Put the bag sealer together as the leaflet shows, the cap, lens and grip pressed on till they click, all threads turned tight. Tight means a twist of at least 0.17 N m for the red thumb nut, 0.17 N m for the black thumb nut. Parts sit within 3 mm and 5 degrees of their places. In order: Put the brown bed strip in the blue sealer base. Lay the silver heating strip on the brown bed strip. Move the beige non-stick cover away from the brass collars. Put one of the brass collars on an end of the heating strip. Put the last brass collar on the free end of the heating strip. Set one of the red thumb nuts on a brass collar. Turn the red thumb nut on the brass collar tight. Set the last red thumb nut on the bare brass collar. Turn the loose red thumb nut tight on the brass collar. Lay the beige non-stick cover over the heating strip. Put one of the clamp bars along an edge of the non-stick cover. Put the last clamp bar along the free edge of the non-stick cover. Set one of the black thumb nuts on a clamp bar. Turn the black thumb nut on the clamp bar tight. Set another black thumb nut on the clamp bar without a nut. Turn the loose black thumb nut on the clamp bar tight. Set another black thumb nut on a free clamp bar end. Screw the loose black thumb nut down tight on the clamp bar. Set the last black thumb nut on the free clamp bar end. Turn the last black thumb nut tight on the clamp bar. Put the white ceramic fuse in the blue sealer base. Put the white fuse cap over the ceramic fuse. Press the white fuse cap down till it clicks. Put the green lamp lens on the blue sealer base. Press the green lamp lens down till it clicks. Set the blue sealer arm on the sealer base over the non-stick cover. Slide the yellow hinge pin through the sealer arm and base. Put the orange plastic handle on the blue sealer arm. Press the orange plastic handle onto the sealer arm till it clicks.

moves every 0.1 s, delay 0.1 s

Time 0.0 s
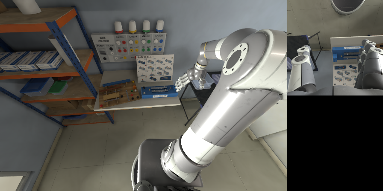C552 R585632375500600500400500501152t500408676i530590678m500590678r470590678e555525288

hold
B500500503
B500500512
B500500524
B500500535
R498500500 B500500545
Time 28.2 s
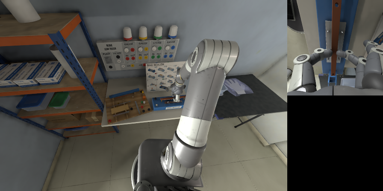C552 R570681387500600500488500599010t500480659i530595676m500514661r470594676e553541320

R502509499501501499500
R501509499
R500508500
R500508500
R500509500
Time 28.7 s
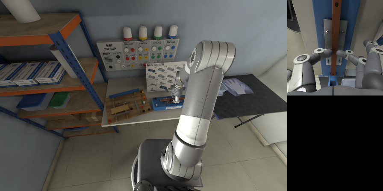C552 R570686387501600501489499599010t500480659i530595676m500514661r470594676e553543323

R500507500
R500504500
hold
hold
hold
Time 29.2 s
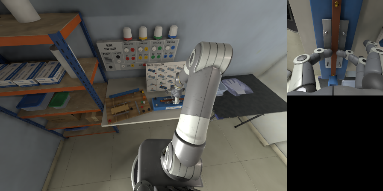C552 R570689387501600501489499599010t500480659i530595676m500514661r470594676e554544324

R500500500t500506497m500489494
Rt500500499m500499500
Rt500498500m500501500
Rt500497500m500503500
Rt500495500m500505500
Rt500492500i500514492m500511500r500514493
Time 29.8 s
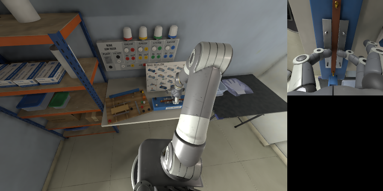C552 R570689387501600501489499599015t500478659i530595676m500516661r470594676e554544324

Rt500494499i500517491r500517491
Rt500497499i500517490m500506499r500517490
Ri500514490r500516489
Ri500513490r500513490
Rr500510492
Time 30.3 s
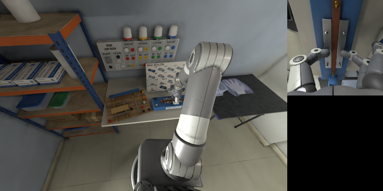C552 R570689387501600501489499599029t500473657i530618662m500525660r470619662e554544324

hold
Ri500503498
Rr500502499
R500496499i500501499
R500489499
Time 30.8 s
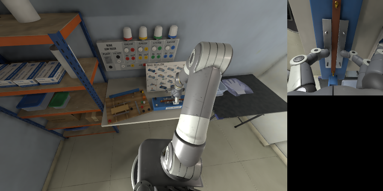C552 R570688387501600501489499599029t500473657i530625657m500525660r470625657e554544323

R500484500
R500483500i500504497
R500488500
R500495500i500503497
hold
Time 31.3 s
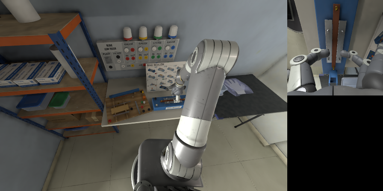C552 R570681387501600501489499599029t500473657i530625657m500525660r470625657e553541320

hold
hold
Rt500498503m500503503
Rt500484514m500516513
Rt500464521m500540520
Rt500449516m500550515
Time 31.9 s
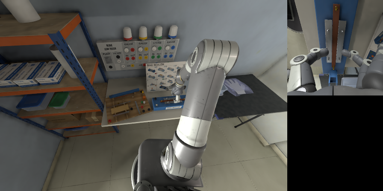C552 R570681387501600501489499599061t500458671i530625657m500542674r470625657e553541320

Rt500451506m500543506
Rm500529498
Rt500483496
Rt500494498
hold
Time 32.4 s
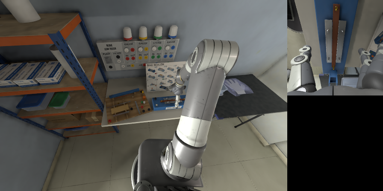C552 R570681387501600501489499599152t500409676i530625657m500590678r470625657e553541320

R499498500t500507500m500492500
R499494500500499500500t500511500m500488500
R495491500500495500500t500511499m500489499
R490489500500490500500t500509499m500490499
R483490501500484500500t500507499m500489499
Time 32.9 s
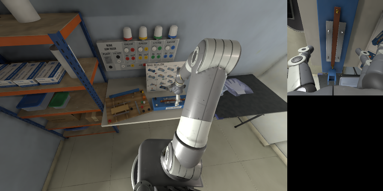C552 R568678387501600501481499598132t500421676i530625657m500576678r470625657e552539317

R476492501500479500500t500506500m500488500
R471495501500475500500t500506500m500487500
R469497501500473501500t500507500m500487501
R468499501501473501500t500508499m500487500
R467500501501473501500t500508499m500488500
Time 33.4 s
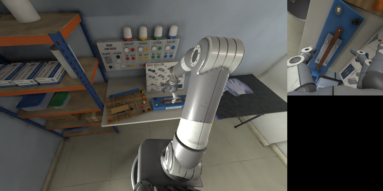C552 R552675387499600502437498578102t500431676i530625657m500556678r470625657e550537315

R467500501500473500500t500509500m500488500
R467500501500473500500t500509500m500488500
R467500501500473501500t500510500m500488500
R468500501500473501500t500510500m500488500
R467500501500473501500t500510500m500488500
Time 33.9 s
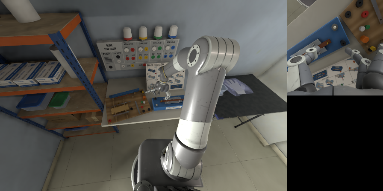C552 R533675388498600502406497535072t500443676i530625657m500539678r470625657e548538316

R467500501500473501500t500510500m500488500
R467500501500473501500t500512500m500488500
R467500501500473501500t500512500m500488500
R467500501500472500500t500512500m500495500
R468500501500472500500t500512500m500495500
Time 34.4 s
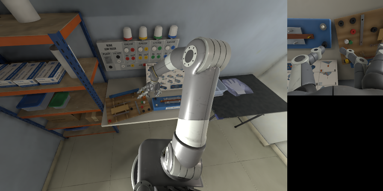C552 R515675388497600500402497481040t500459676i530625657m500522678r470625657e545540320

R467500502500473501500t500512500m500497500
R467500501499473501500t500512500m500497500
R467500501499473501500t500512500
R467500501500473501500t500502499i500499501m500496499
R467500501500473501500t500506498i500495504m500488496r500497503
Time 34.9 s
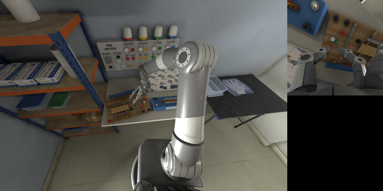C552 R496675388496600497426495433021t500474676i530625657m500518678r470625657e542545326

R467500501500473500500t500503500i500500501m500499500r500499500
R468502501500473500500t500508498i500498502m500492497r500498501
R469505501500473501500t500501501i500503498m500506502r500502498
R471509501499473501500t500501500i500501499m500501500r500502499
R473514501499473500500t500501501i500501499m500507502r500502499
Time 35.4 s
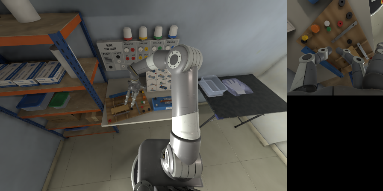C552 R479677389498600494470494405013t500478675i530624658m500514677r470625657e536553334

R474518501500472500500
R476521501500473500500i500501499
R478521500500475500500
R480519501500478501500
R485515500500482501500
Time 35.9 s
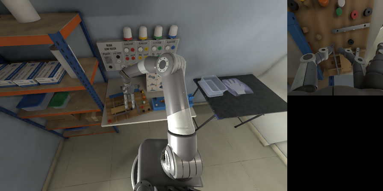C552 R466688389502600493520492402015t500479676i530625657m500518678r470625657e528565342

R490510500501488500500
R495505500501494500500
hold
R500500500
R500500500500500500500
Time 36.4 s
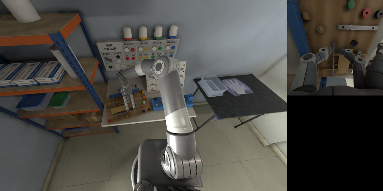C552 R463691389502600494532493405015t500480676i530625657m500518678r470625657e526567343

hold
hold
R501503500
R501507500
R500513500500499500500
